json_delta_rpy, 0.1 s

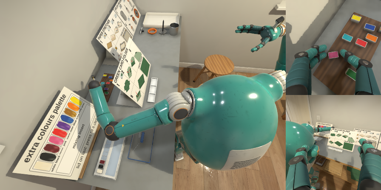R 293 -198 388, 3 99 -11, 99 -1 12, 126, tips 0 -75 146, 12 74 147, -12 74 147. L 444 685 43, 58 19 -79, 15 -98 -13, 34, tips 0 26 145, 12 -25 147, -12 -25 147. Base. Camera -211 409 847, 54 -5 -84, -19 -98 -7

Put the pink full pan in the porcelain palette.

{"left": {"position": {"x": -0.7, "y": -0.1, "z": -1.0}, "rotation": {"roll": -0.9, "pitch": 3.1, "yaw": -0.2}}}
